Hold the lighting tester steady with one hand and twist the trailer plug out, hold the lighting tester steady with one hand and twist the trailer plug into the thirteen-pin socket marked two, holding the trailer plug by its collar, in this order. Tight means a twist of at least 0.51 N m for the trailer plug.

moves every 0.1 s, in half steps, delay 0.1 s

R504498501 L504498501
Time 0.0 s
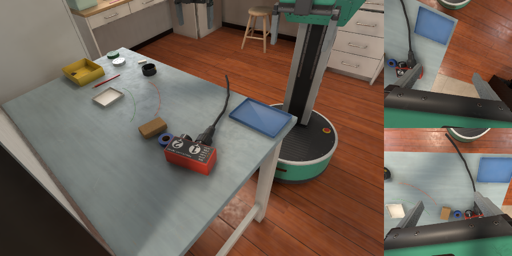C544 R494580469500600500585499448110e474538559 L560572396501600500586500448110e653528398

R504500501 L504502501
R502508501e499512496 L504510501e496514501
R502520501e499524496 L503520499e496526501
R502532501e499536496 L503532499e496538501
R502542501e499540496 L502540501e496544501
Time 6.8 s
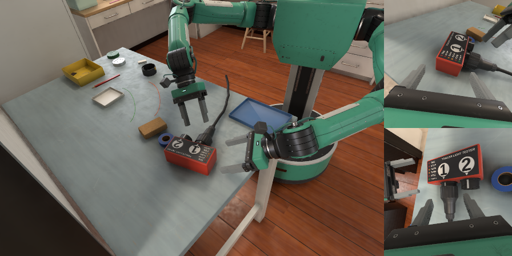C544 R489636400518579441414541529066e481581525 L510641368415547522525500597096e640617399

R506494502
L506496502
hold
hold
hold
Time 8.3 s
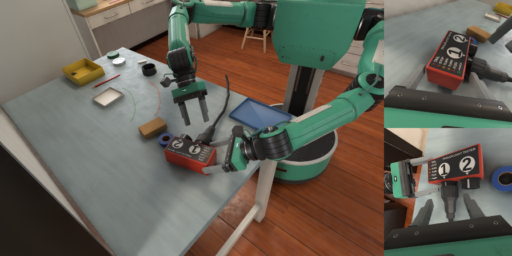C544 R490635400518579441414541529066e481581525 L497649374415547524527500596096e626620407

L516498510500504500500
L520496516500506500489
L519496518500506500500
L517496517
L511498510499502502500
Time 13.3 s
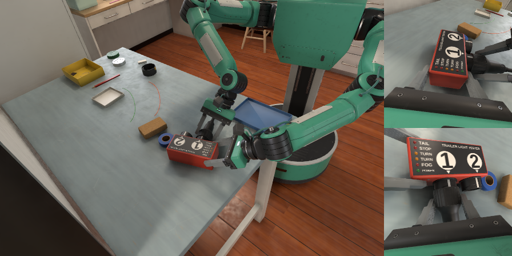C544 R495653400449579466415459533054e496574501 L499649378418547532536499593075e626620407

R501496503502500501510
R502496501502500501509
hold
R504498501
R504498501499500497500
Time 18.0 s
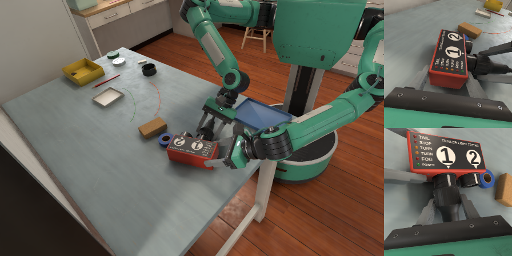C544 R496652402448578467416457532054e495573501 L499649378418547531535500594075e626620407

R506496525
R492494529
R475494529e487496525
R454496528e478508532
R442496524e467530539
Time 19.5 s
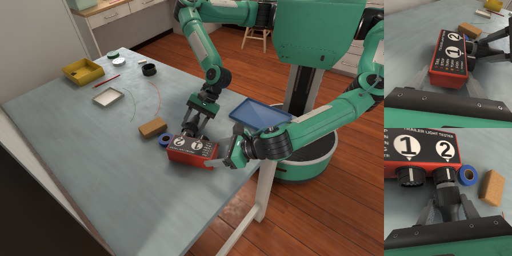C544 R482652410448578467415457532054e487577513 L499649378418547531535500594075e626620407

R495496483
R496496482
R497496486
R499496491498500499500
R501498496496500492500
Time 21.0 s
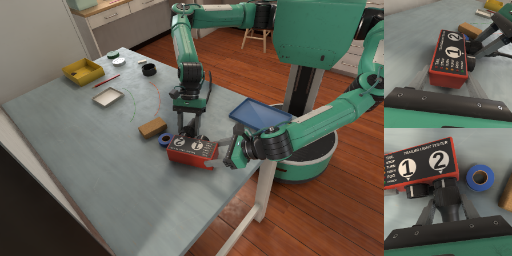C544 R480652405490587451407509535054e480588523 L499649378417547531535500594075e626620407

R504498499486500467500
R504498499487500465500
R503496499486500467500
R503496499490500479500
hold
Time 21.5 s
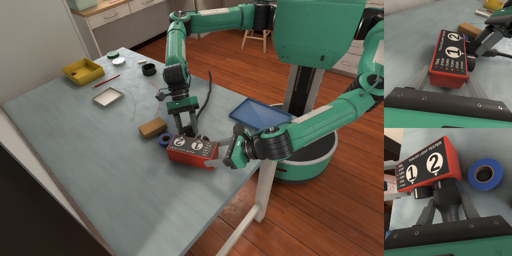C544 R480652405515580441414540533054e476597529 L499649378417547531535500594075e626621407

hold
R502498501499500502510
R502498501499500502509
hold
hold
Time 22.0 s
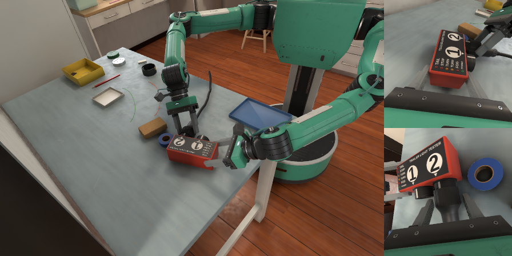C544 R480652405515579441415541532063e476598530 L499649378418547531535500594075e626620407

R502498501499500502500
R501498503505500515500
R501498503511500529500
R504496501512500536500e514456473
R501496503514500537500
R499496502514502537500
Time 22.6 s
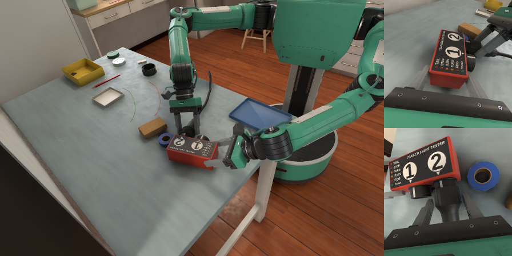C544 R480652405499585447408521534063e478592527 L499649378418547531535500594075e626621407

R499498502514502537500
R502498501514500537500
R502496501514500537500
R501498503514500537500
R501498503514500537500
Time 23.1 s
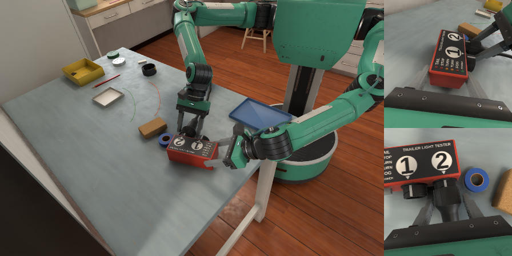C544 R480652405471586458408485535063e482583519 L499649378418547531535500594075e626621407

R502498501514500537500e530474453
R502494501511502534500
R502496501507502522500
R502498501503500510500
hold
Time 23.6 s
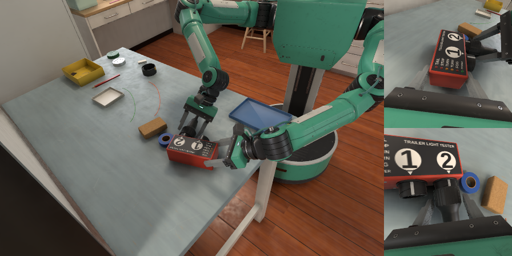C544 R480652405449579466415459533063e488577510 L499649378418547531535500594075e626620407

R501498503500500500460
R502496501500500500460
R502496501500500500460
R502496501500500500490
R504496501499500497490
R504498501495500485490
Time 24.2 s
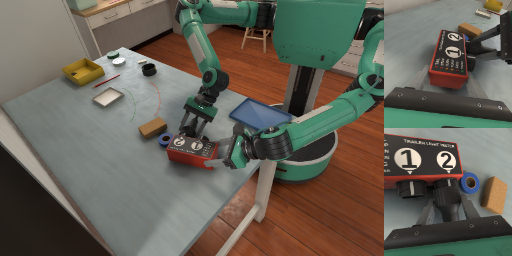C544 R480652405449579466415459532054e488577510 L499649378417547531535500594075e626620407

R504498501491500471500
R502498501487500465500
R503498499488500464500
R503498499488500464500
R503498499486500463500
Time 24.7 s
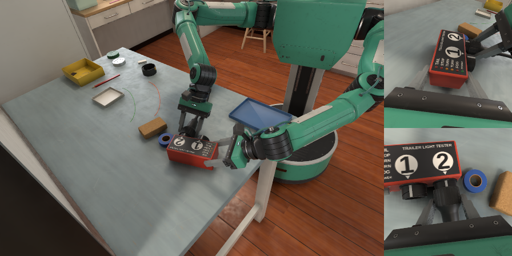C544 R480652405470586458408485535054e484582516 L499649378417547531535500594075e626620407

R504498499486500463500
R504498499486500463500
R504498499486500463500
R504498499485500465500e487532523
R504498499486500467500
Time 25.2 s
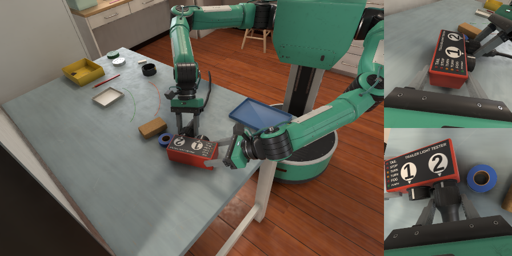C544 R480652404497585448408519535054e479590524 L499649378417547531535500594075e626621407

R504498499489500472500
R504498501492500476500
R504498501492500480500 L504498501
R504496501495500485500
hold
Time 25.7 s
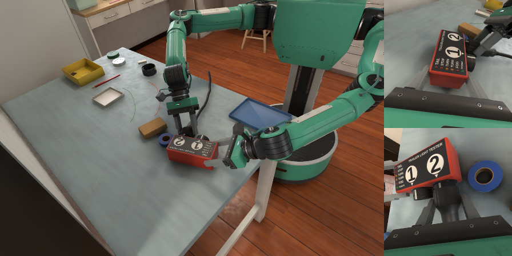C544 R480653404512581442413537533055e477596528 L499649378418548531535500594075e626620407

hold
R502496501496502492512 L504498501499500502515
hold
hold
R504498501499500497500
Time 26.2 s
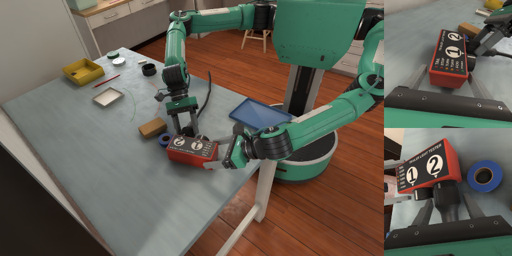C544 R480652404514580441414539533067e477597529 L499649378418547531535500594090e626620407

R504494501 L506496500
R500480506 L516488497
R491460512 L527476495
R486436521 L540460489
R487420529 L548450485
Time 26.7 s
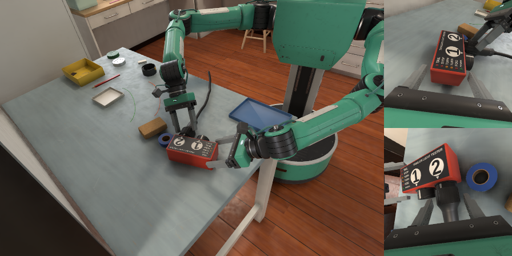C544 R478647406514579441414540533067e476596531 L502646377417547531535500594090e629620405

R490414539 L550442484e541472475
R497416544 L545436487e535466479
R504418548 L540432489
R508422548 L533434491
R509440539 L524446494
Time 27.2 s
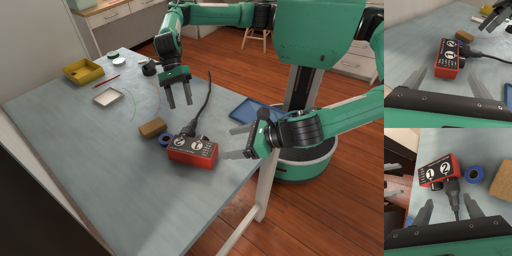C544 R477626417514579441414540533067e475589541 L513631373417547531535500594090e641613398

R509460529 L517462495
R505482515 L509480499
R503492503
hold
hold
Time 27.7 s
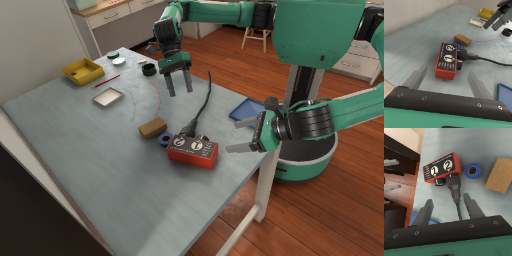C544 R478619421514579441414540533067e475586546 L516624372417547531535500594090e644608397

hold
hold
hold
hold
hold
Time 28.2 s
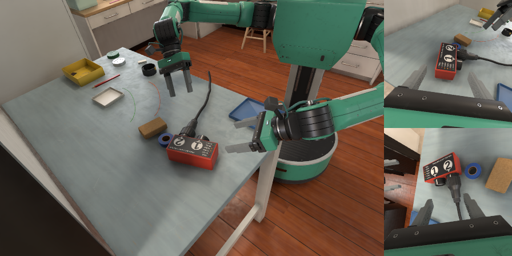C544 R478619421514579441414540533067e475586546 L516624372417547531535500594090e644609397

hold
hold
hold
hold
hold
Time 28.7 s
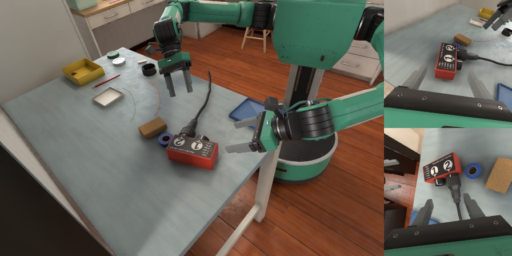C544 R478619421514579441414540533067e475586546 L516624372417547531535500594090e644609397

done
